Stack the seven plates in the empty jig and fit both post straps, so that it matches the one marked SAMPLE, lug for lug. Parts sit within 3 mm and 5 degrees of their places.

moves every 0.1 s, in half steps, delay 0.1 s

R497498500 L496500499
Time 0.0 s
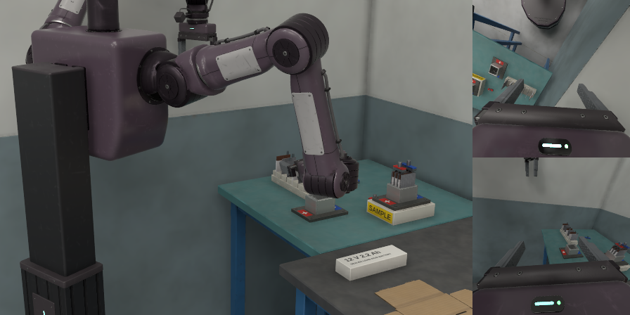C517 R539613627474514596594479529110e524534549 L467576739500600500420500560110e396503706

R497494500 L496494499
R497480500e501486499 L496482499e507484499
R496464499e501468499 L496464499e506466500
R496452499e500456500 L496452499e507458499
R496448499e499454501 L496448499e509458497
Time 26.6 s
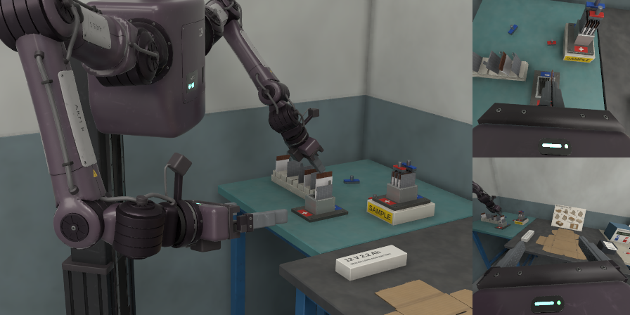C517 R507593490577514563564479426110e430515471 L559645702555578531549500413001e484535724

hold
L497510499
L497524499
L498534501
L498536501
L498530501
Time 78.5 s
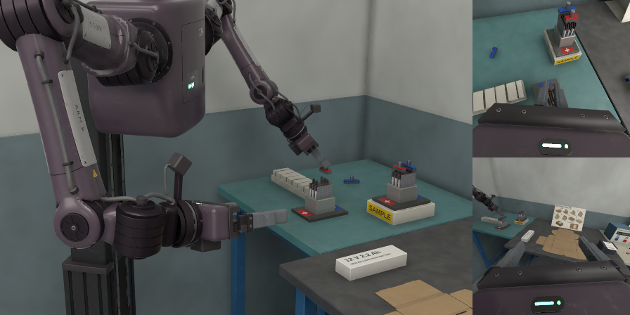C517 R507593490577514563564479426110e430515471 L562644706566575508512500401010e478529724

L476520489
L492514498
hold
hold
L497498499
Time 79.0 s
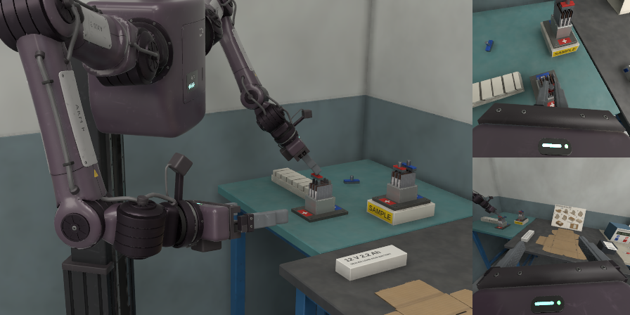C517 R507593490577514563564479426110e430515471 L557647704566575507511500401010e479529724

hold
hold
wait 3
L498500501
L499500503
hold
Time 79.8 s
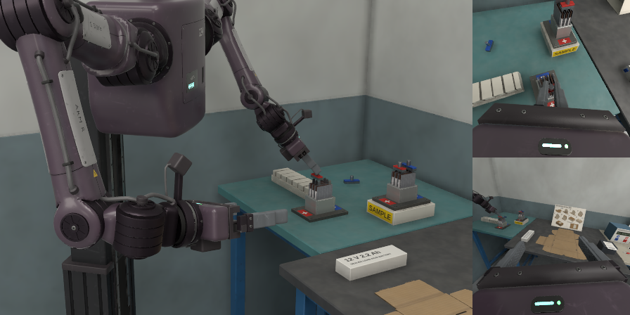C517 R507593490577514563564479426110e430515471 L557647704566575507511500401010e479530724

hold
hold
L497502499
L494506499
L496508500
L498510501
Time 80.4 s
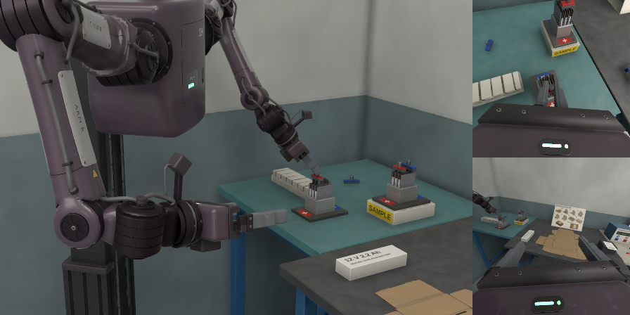C517 R507593490577514563564479426110e430515471 L557648704566575507511500401010e480531724

L497510499
L497508499
hold
L497500502500502500500
hold
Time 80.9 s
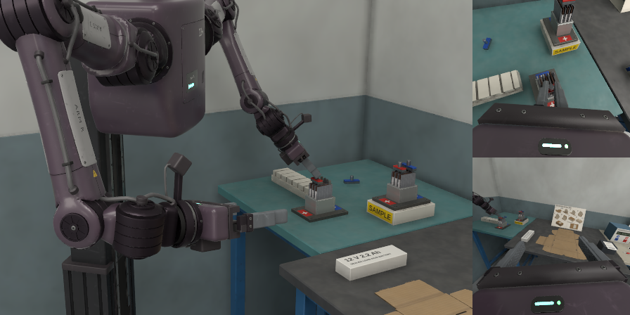C517 R507593490577514563564479426110e430515471 L557650704566575507511500401010e481532724

hold
L498500501500500500512
hold
hold
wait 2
L498500501
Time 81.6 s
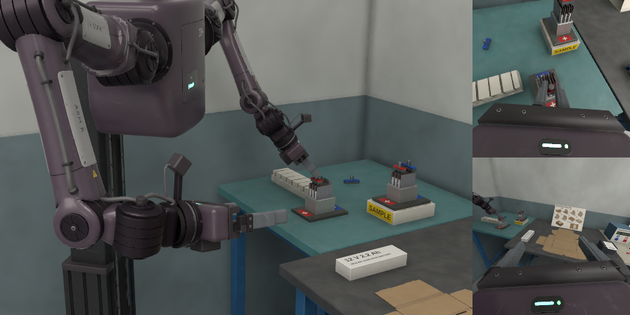C517 R507593490577514563564479426110e430515471 L557650704566575506510500400022e481532724

L498498501
L497486499
L499474503500498500500
L512470526500490500500
L525470550499480498503
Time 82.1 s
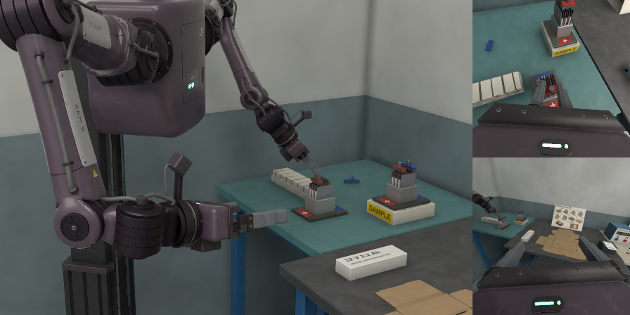C517 R507593490577514563564479426110e430515471 L558646706566575509513500401022e479529724

L539480572499472498500
L547494591502466499504
L551500598502464499500
L551500598501464497504
L548498597502462499500
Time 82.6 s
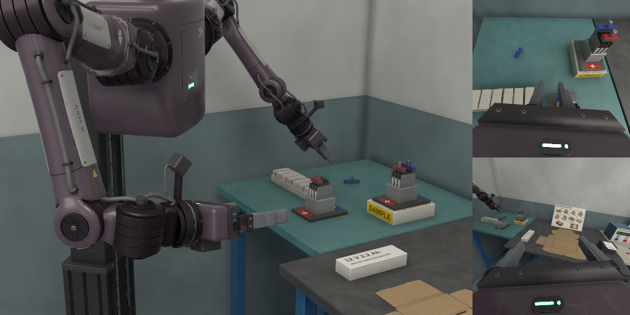C517 R507593490577514563564479426110e430515471 L571644730561574529543499410027e482533724

L547496596502462499500
L548496593502464499500
L548498593502464499503
L549498595502462499500
L549498595502464499500
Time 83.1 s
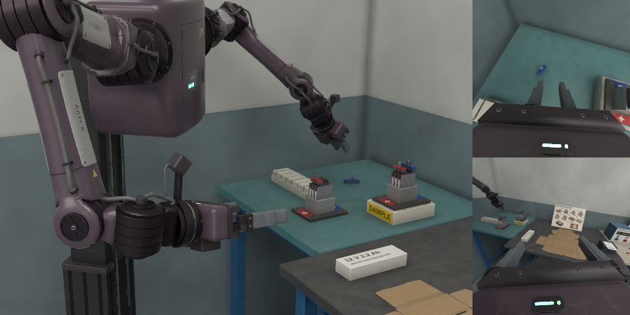C517 R507593490577514563564479426110e430515471 L584644754550573547569500427030e490541723

L548502590502466499500
L544506583502468499500e578554459
L530524557503476501500
L518540531503486501500
L503542512
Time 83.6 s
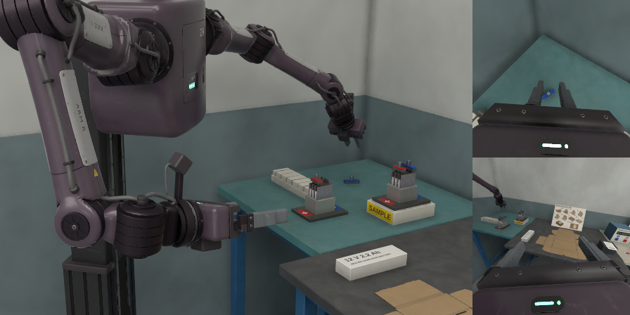C517 R507593490577514563564479426110e430515471 L596650775534572560587500450030e511558711

L498526504
L494512499502500499500
hold
hold
hold
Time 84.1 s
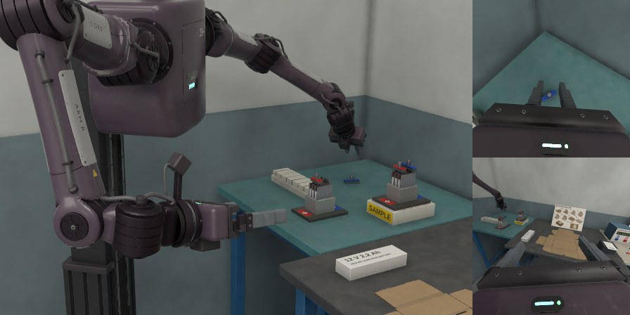C517 R507593490577514563564479426110e430515471 L595653776534572561587500451030e513561709

hold
hold
hold
L496496498
hold
hold
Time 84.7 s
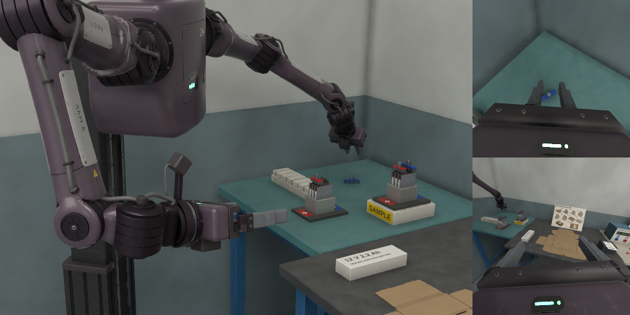C517 R507593490577514563564479426110e430515471 L595653775534572561587500451030e513561709

hold
R497502499 L499502498
R497516499e500518500 L499514498e505518497
R497532499e498534501 L497530499e502534499
R497544499e499546498 L497542499e502546496
R497548499e501548497 L497546499e506550491
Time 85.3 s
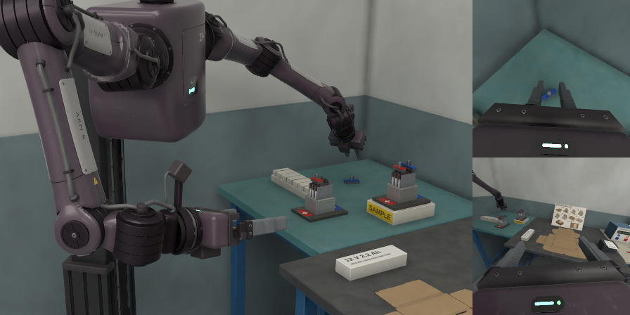C517 R507597490577514563564480426110e430519471 L596657775534572561587500451030e513565709

R497546499e501546497 L497546499e506546491
R499538498e500540500 L497536499e503540498
R497524499e500528504 L499520498e497528507
hold
L497498502
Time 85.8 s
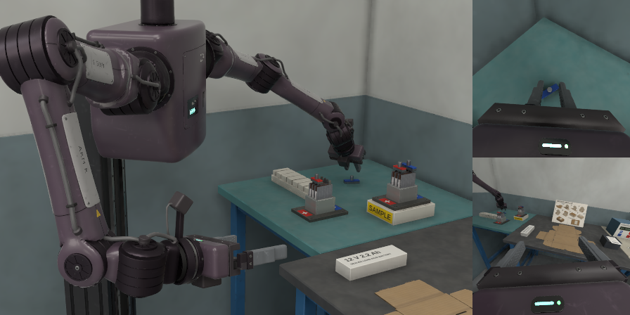C517 R507609490577514563564480426110e430530471 L596668775534572561587500451030e513576709

R497498499
hold
hold
L496506498
L496514498
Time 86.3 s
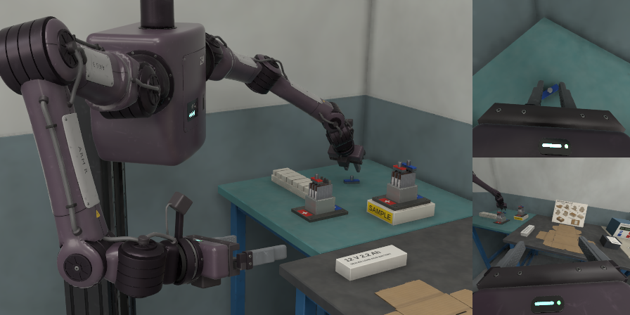C517 R507608490577514563564479426110e430530471 L596668775534572561587500451030e513576709

L497520499
L496524500498500501500
L497522499
L497514499
L496506498
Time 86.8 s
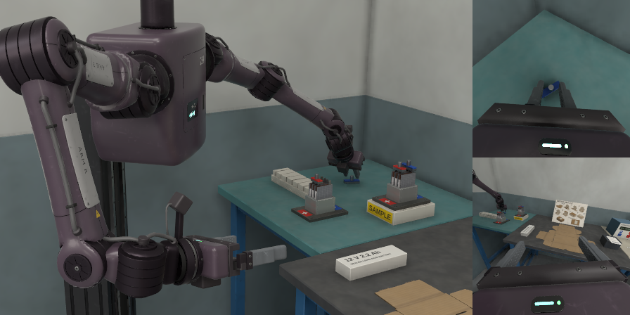C517 R507608490577514563564479426110e430530471 L595674775534572560587500451030e516581705

hold
L497498499
L497498499502500499469
hold
hold
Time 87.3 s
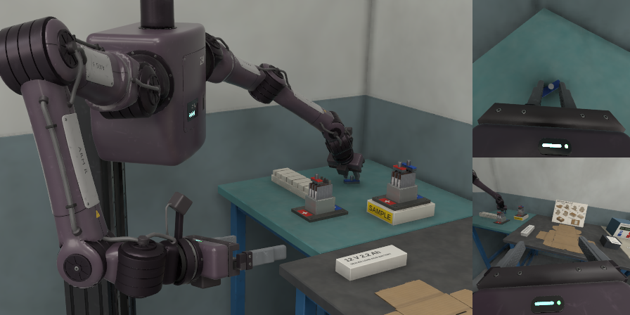C517 R507608490577514563564479426110e430530471 L595675775534572561587500451028e516582704

hold
hold
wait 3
L497484499
L497468499
L497442499
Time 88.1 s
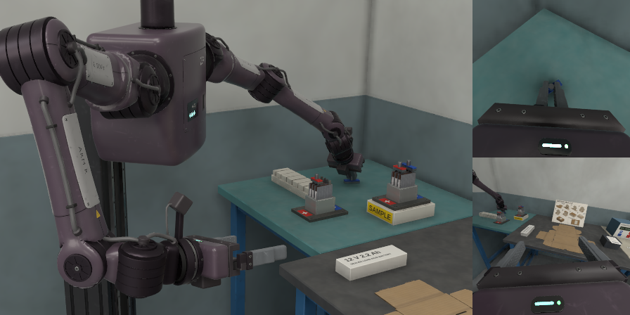C517 R507608490577514563564479426110e430530471 L595673775534572561587500450010e514579707

L498418497
L491404489498506501500
L485402474498514501500
L476414451500524500500
L466432429500536500500
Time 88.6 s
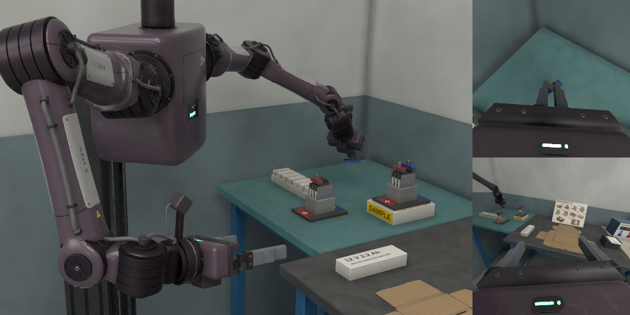C517 R507608490577514563564479426110e430530471 L594651771538572558583500444010e499561719

L458458413500544500500
L453480402499550498500
L450494396499552498500
L452498395500552500500
L452502395500554500500e450462499
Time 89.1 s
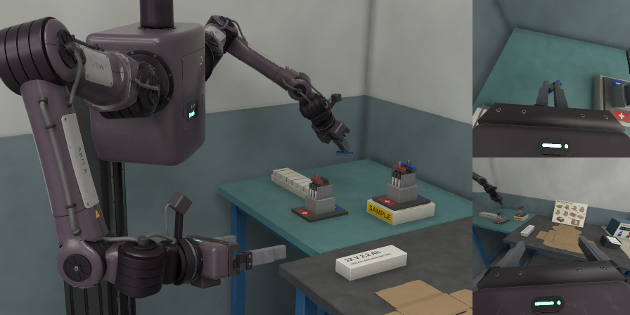C517 R507608490577514563564479426110e430530471 L582643746559572537552500415010e478546724

L451502394500554500500e453468497
L451500394500554500500
L449500395498554501500
L453502402497552499500
L459506414499544498500
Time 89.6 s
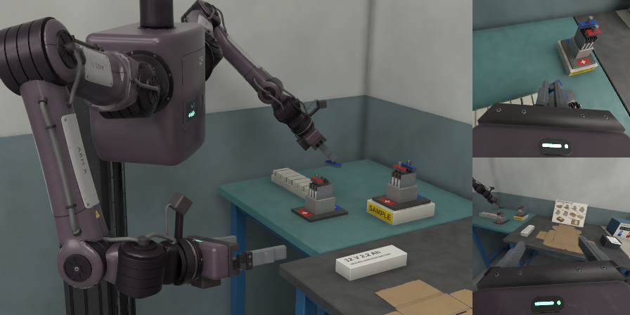C517 R507608490577514563564479426110e430530471 L570643721569572507510501401010e469539723

L472514445500528500500
L487520475500514500500
L495514492
L497504499
hold
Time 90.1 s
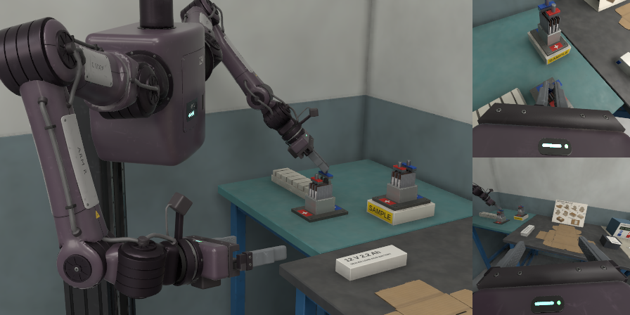C517 R507608490577514563564479426110e430530471 L564647708569572491487500401010e469537723

hold
hold
hold
hold
hold
hold
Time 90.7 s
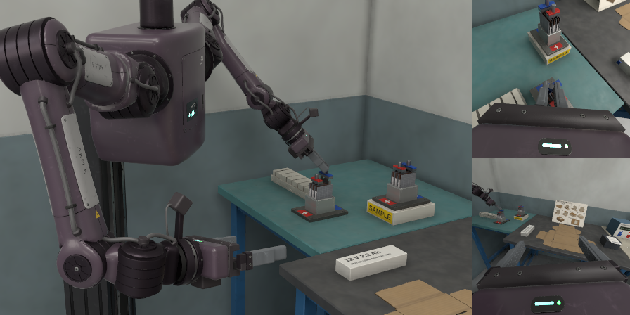C517 R507608490577514563564479426110e430530471 L564647708569572491487500401010e469537723

L498500501
hold
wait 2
L498502501
L498506501
L497508499
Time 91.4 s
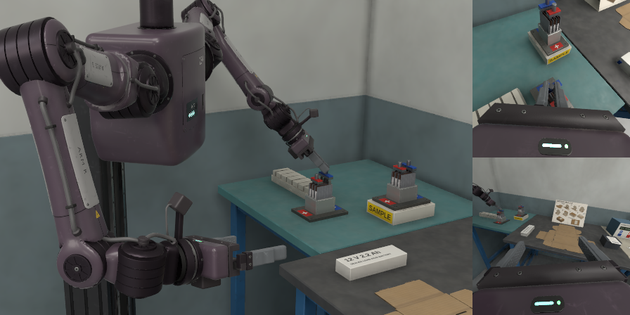C517 R507608490577514563564479426110e430530471 L564648708569572491487500401010e470538723

L497508499
L498508501
L498508501
hold
hold
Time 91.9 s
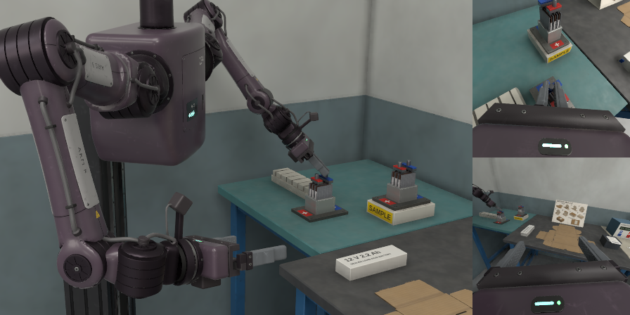C517 R507608490577514563564479426110e430530471 L564650708569572491487500401010e471539723

L497500499
hold
L497500499500500500512
hold
hold
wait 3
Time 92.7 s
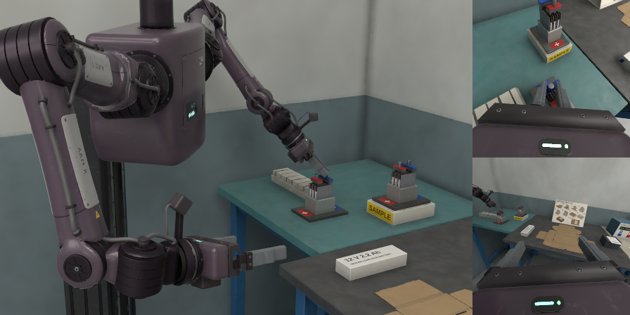C517 R507608490577514563564479426110e430530471 L564650708569572491487500401022e471539723

L500496500499500498507
L500486500e490498499
L495474503500500500516e479490497
L483454511e461472492
L469440522500500500514
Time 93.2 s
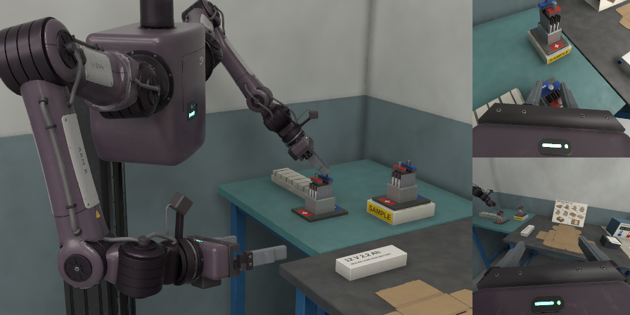C517 R507608490577514563564479426110e430530471 L563646708569572491487500401045e467536722

L449438535
L435444547500500500509
L434450549
L443458541500500500503
L460470530
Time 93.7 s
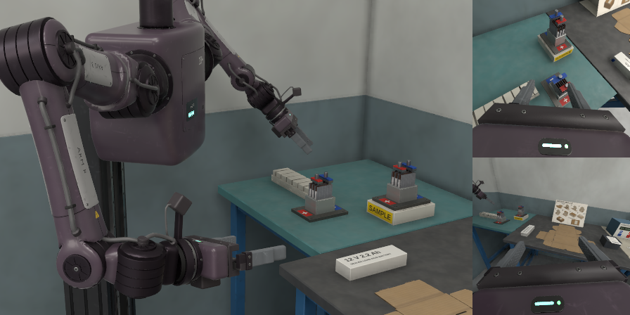C517 R507608490577514563564479426110e430530471 L549631719569572491487500401069e452522714

L474482519
L488492510
hold
hold
hold
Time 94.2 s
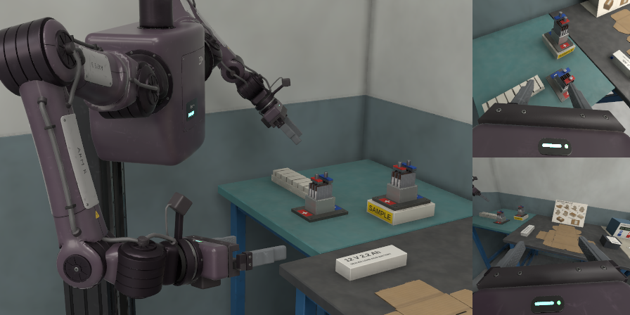C517 R507608490577514563564479426110e430530471 L544628722569572491487500401069e450520712

hold
hold
hold
hold
hold
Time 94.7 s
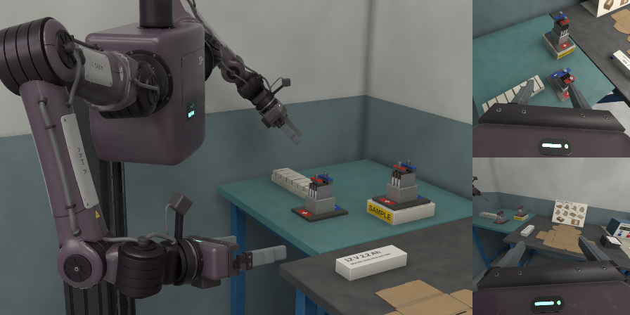C517 R507608490577514563564479426110e430530471 L544628723569572491487500401069e450520712

hold
hold
hold
hold
hold
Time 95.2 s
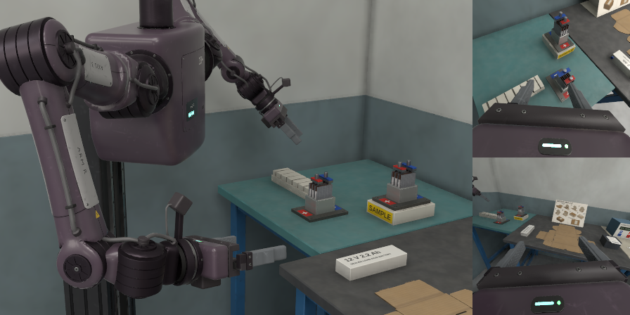C517 R507608490577514563564479426110e430530471 L544628723569572491487500401069e450520712

done
